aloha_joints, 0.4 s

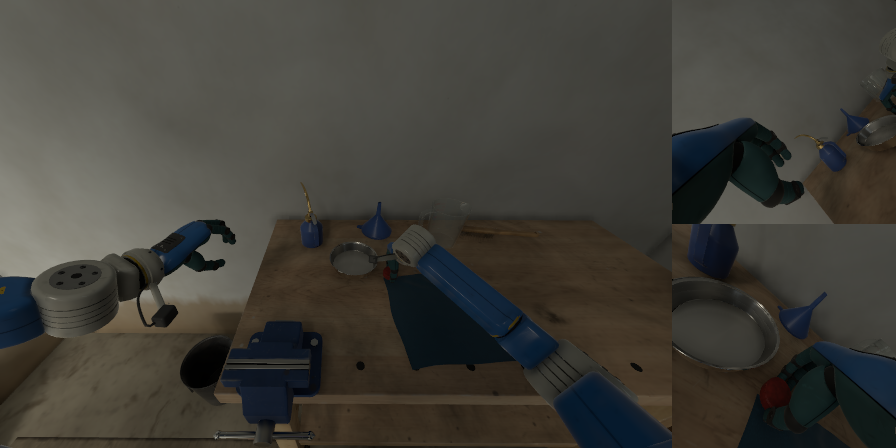R joints 38 35 -33 98 24 -83 49, 639 -168 897, 0 0 -100, 99 -12 0, 36, tips 14 20 124, 21 72 126, 4 69 125. L joints 31 107 -42 142 -4 -29 105, 512 236 1096, 58 -21 -79, -74 27 -62, 33, tips 15 -23 124, 21 -71 125, 4 -71 125. Torso joints 625. Base. Head 0 35. Camera 141 1 1432, 81 0 -58, 0 -100 0
[0.546, 1.873, -0.741, 2.486, -0.066, -0.509, 1.838, 0.34, 0.015, -0.023, 0.124, 0.021, -0.071, 0.125, 0.004, -0.071, 0.125, 0.665, 0.619, -0.574, 1.704, 0.414, -1.449, 0.851, 0.37, 0.014, 0.020, 0.124, 0.021, 0.072, 0.126, 0.004, 0.069, 0.125, 0.625, 0.000, 0.000, 0.000, 0.000, 0.619]

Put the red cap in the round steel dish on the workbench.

[0.547, 1.873, -0.741, 2.485, -0.065, -0.509, 1.838, 0.34, 0.015, -0.022, 0.124, 0.021, -0.071, 0.125, 0.004, -0.070, 0.125, 0.755, 0.622, -0.531, 1.743, 0.477, -1.569, 0.829, 0.21, 0.017, 0.050, 0.115, 0.021, 0.050, 0.120, 0.004, 0.059, 0.122, 0.625, 0.000, 0.000, 0.000, 0.002, 0.622]
